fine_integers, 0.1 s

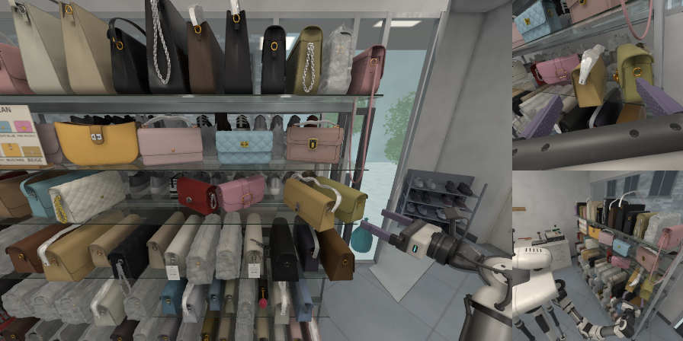R 702 -355 1212, 86 51 0, 51 -86 -1, 110. Base. Head 0 17. Camera 263 0 1497, 96 0 -29, 0 -100 0
70162,-35503,121236,-19193,-5203,-19142,11000,0,0,0,-5,2992

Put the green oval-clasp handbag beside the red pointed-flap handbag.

70834,-39858,118536,-19459,-4822,-19411,11000,-4,-6,-1,3,2992
